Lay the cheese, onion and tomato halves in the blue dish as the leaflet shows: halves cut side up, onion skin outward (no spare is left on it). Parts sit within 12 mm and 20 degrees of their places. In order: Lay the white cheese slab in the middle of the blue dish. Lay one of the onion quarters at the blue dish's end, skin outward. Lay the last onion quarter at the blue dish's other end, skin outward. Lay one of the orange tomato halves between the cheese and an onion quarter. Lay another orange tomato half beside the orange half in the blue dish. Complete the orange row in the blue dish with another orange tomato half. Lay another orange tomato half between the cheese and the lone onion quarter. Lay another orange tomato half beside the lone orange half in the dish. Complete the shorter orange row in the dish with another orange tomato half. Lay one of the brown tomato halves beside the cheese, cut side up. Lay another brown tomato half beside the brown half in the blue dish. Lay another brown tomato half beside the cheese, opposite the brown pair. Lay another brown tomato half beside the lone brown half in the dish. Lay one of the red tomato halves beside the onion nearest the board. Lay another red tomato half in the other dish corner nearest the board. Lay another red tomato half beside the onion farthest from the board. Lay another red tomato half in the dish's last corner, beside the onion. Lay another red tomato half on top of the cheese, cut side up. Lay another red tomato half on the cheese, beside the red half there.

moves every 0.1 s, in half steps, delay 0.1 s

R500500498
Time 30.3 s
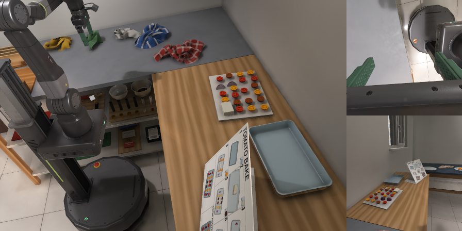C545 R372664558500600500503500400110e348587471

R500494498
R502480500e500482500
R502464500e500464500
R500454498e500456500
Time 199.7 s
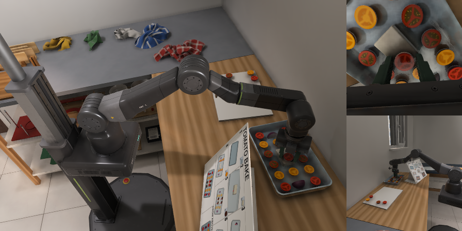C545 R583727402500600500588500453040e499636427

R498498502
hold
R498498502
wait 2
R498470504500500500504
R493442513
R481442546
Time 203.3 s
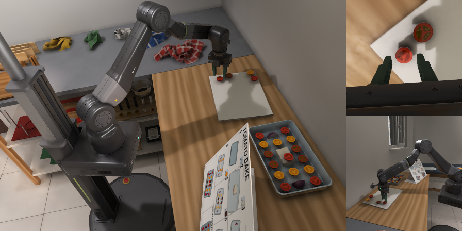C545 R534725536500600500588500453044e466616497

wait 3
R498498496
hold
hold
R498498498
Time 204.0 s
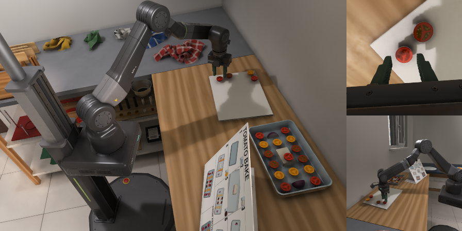C545 R533725536500600500588500453044e466616497

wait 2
R498514498
R498528498
R498530500
R496524500
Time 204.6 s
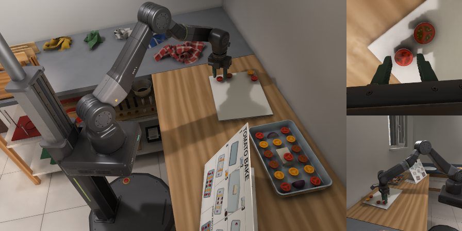C545 R534729536500600500588500453044e467617497

R496512498
R498502498
hold
R498498500500500500485
hold
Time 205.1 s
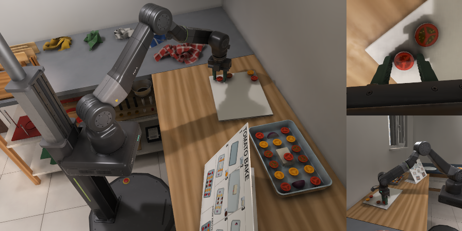C545 R533731536500600500588500453044e467619498

R498498498
hold
hold
hold
hold
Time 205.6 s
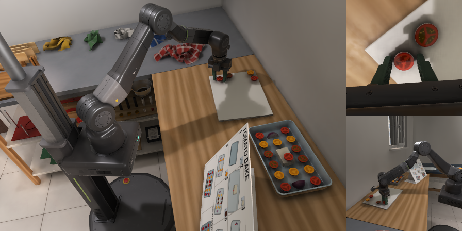C545 R533731536500600500588500453044e467619498

hold
R498494498
R498476498
R498458500
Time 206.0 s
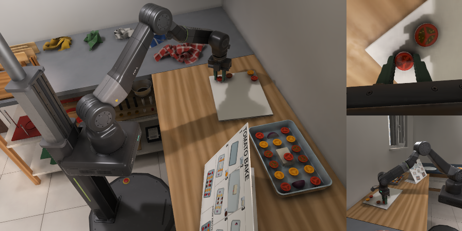C545 R533731536500600500588500453031e467619498

R498452500
R498458498
R498474498
hold
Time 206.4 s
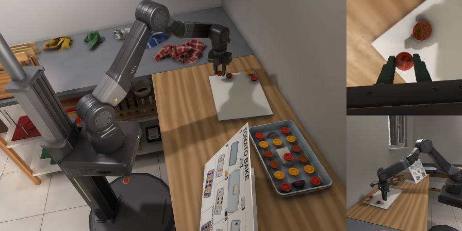C545 R534722536500600500588500453031e465615496

hold
hold
hold
R507488473
R517478445500498500500
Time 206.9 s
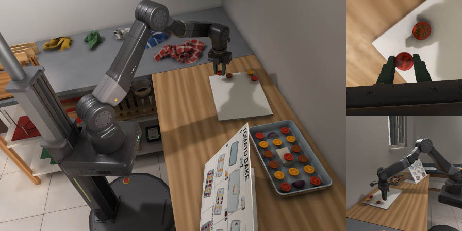C545 R534721535500600500588500453031e465614496

R526472424500496500500
R531474413500494500500
R536480403500492500500
R536484401500492500500
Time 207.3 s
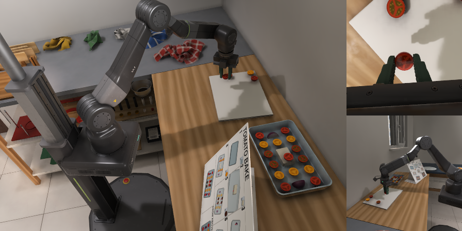C545 R540716518500600500590500456031e467610488

R536488401500492500500
R536490401500490500500
R536490399500490500500
R536492399500492498500
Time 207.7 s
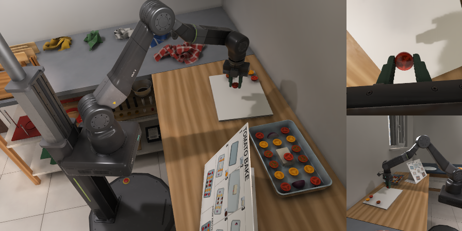C545 R548714499500600500593500462031e472607476

R536494401498492498500
R534494401498490500500
R536496401500490500500
R536498399500492500500
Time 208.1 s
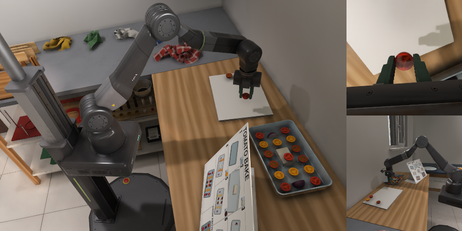C545 R557713475500600500595500470031e477607466

R536498399500492500500
R536500401500490500500
R536502401498490500500
R536502401498492498500
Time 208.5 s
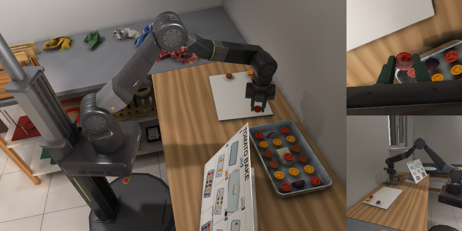C545 R564713456499600501597501476031e483610455

R534504401500492498500
R536504399500490500500
R536506401500492500500
R535510405500494500500
